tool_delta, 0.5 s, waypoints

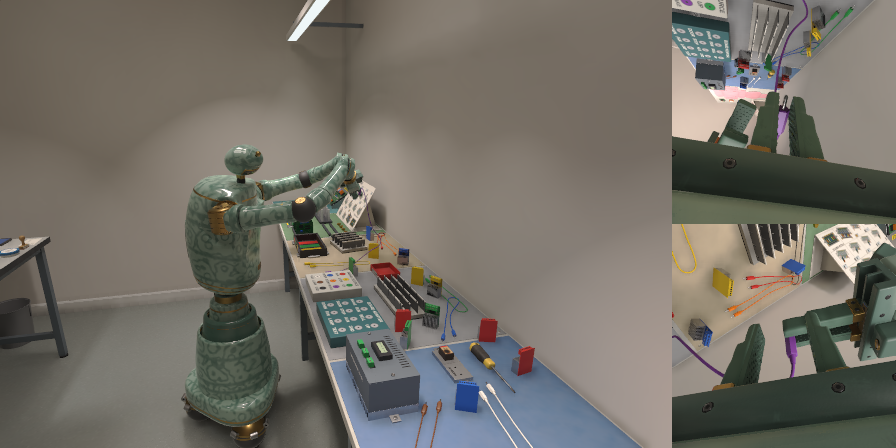R 72 367 1749, 17 67 72, -36 -64 68, 41. L 101 381 1788, 37 63 -68, 92 -16 35, 11. Base. Camera 730, 0 28 96, 100 1 0

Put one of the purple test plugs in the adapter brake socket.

R480499511500499501486 L501501500500501499489 B500500500
